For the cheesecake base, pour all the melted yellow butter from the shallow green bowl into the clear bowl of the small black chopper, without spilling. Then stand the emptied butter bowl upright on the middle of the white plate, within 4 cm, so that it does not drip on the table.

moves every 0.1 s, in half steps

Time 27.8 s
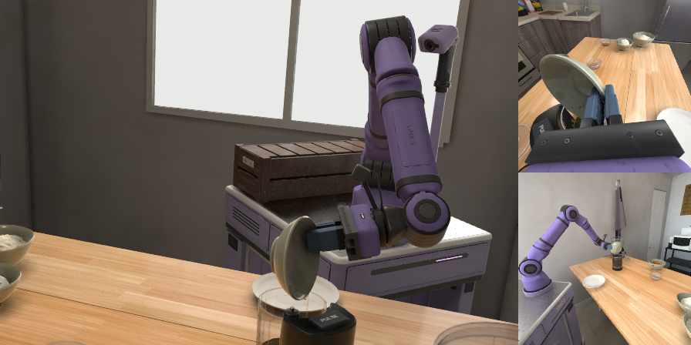C515 R527588477403524501497484599007e567506555

hold
hold
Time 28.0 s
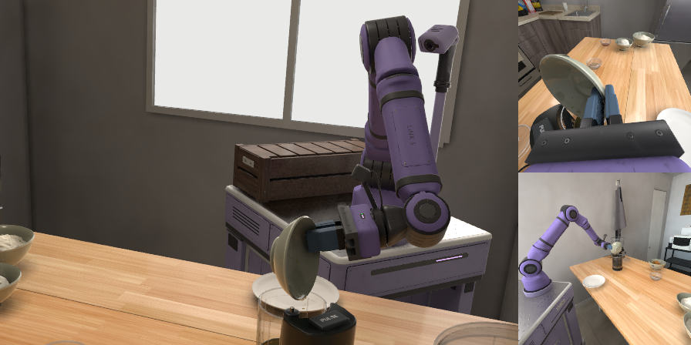C515 R527588477403524501497484599007e567506555

hold
hold
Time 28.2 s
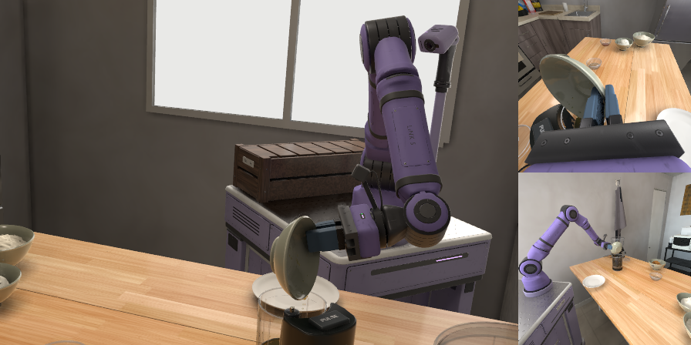C515 R527588477403524501497484599007e567506555

hold
hold
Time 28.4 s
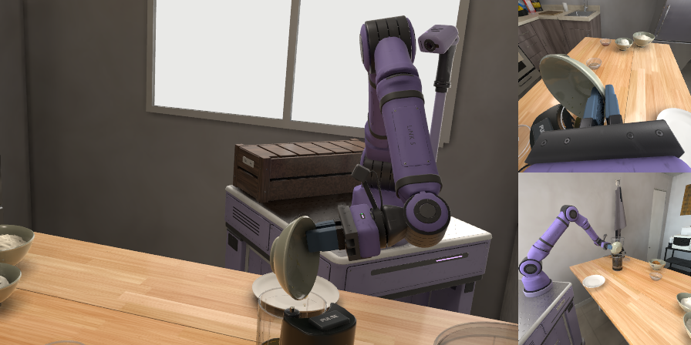C515 R527588477403524501497484599007e567506555

hold
hold
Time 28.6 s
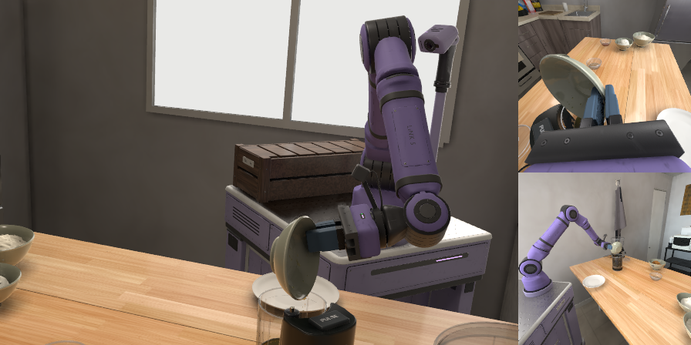C515 R527588477403524501497484599007e567506555

hold
hold
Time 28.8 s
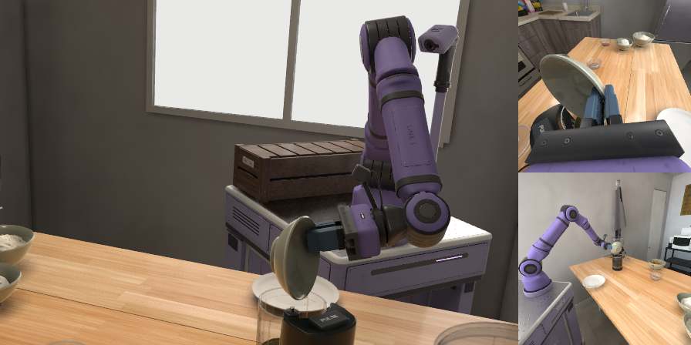C515 R527588477403524501497484599007e567506555

hold
hold
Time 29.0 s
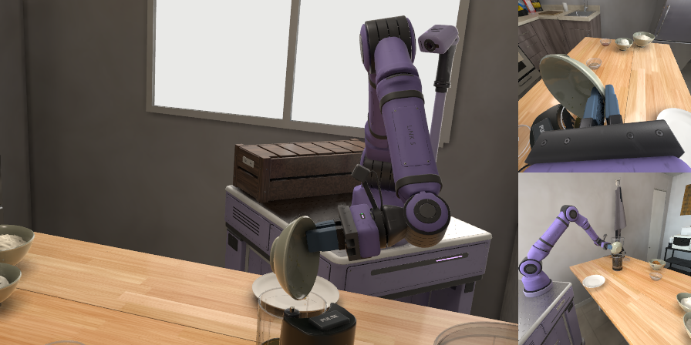C515 R527588477403524501497484599007e567506555

hold
hold
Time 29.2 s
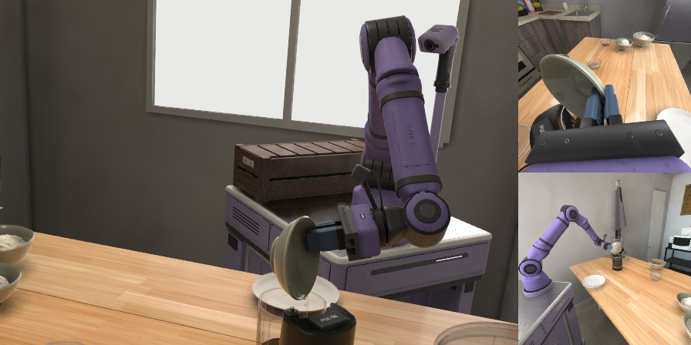C515 R527588477403524501497484599007e567506555

hold
hold
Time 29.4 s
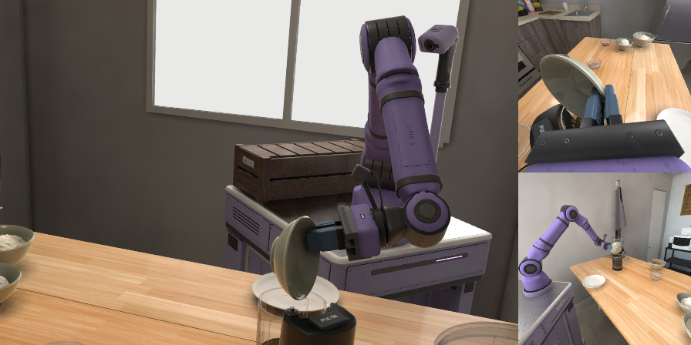C515 R527588477403524501497484599007e567506555

hold
hold
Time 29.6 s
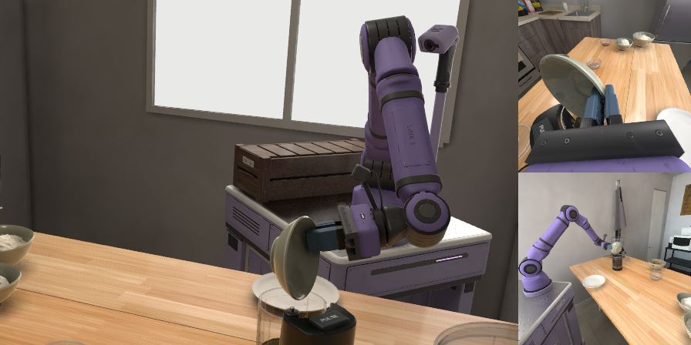C515 R527588477403524501497484599007e567506555

hold
hold
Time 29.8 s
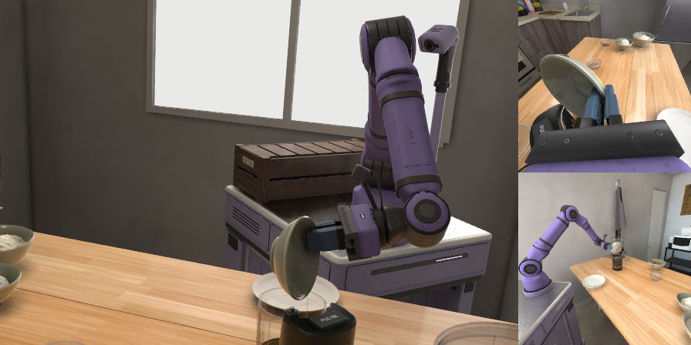C515 R527588477403524501497484599007e567506555

hold
hold
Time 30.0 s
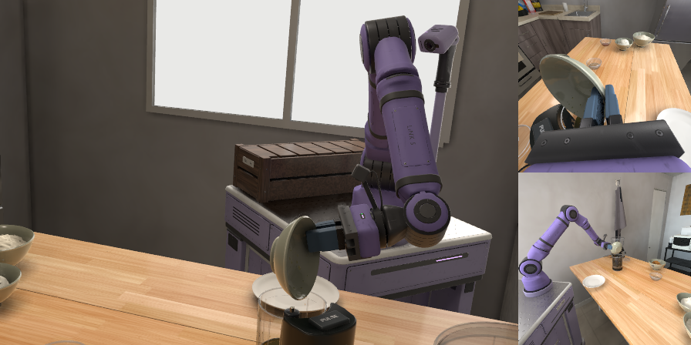C515 R527588477403524501497484599007e567506555

hold
hold
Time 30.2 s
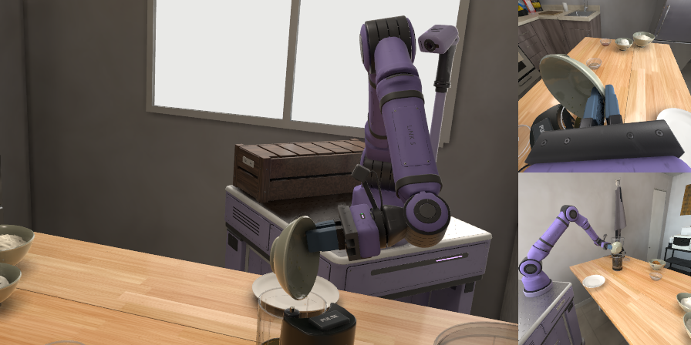C515 R527588477403524501497484599007e567506555

hold
hold
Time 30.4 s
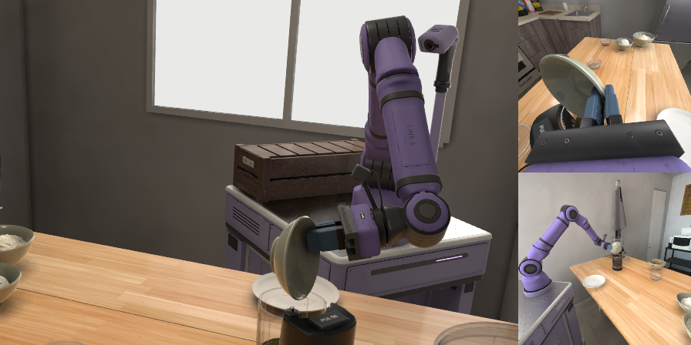C515 R527588477403524501497484599007e567506555

hold
hold
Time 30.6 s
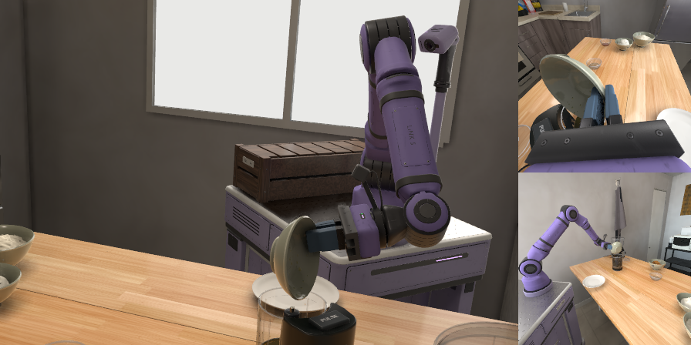C515 R527588477403524501497484599007e567506555

hold
R497496505497500498500
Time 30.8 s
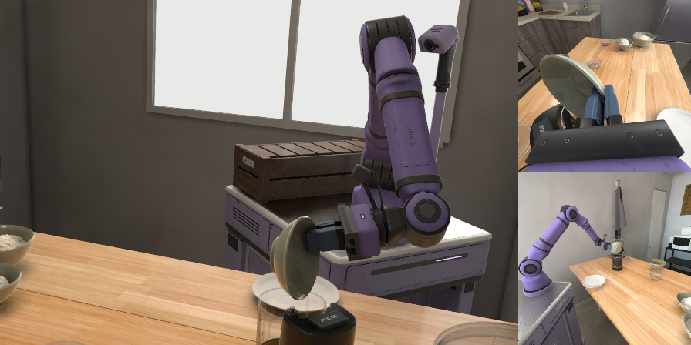C515 R527588477403525501497484599007e567506555

R495498507496500492500
R491500509492500484500
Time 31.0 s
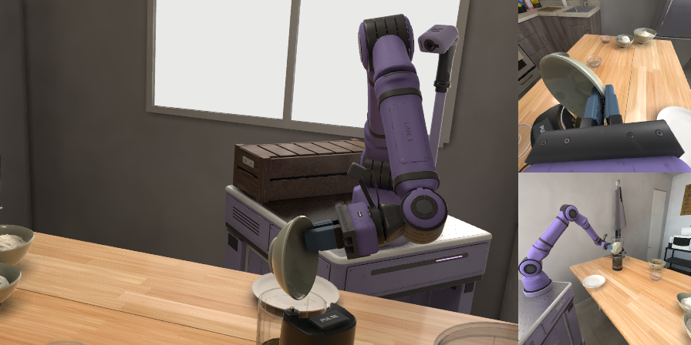C515 R526588478404529501496486599007e567506556

R487504511486500478500
R481506513482500473500e470482532
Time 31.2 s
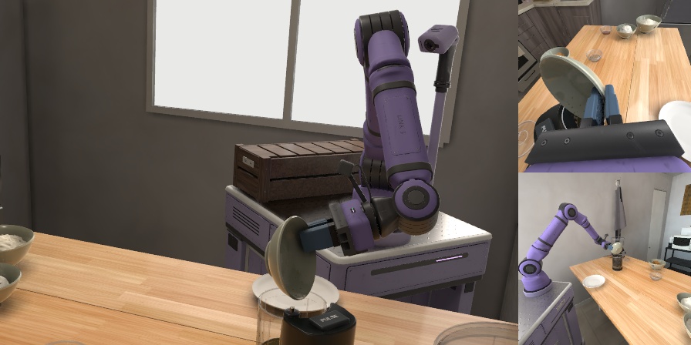C515 R524589479407538499495492600007e565504559

R481506513482500470500
R481506513481500467500
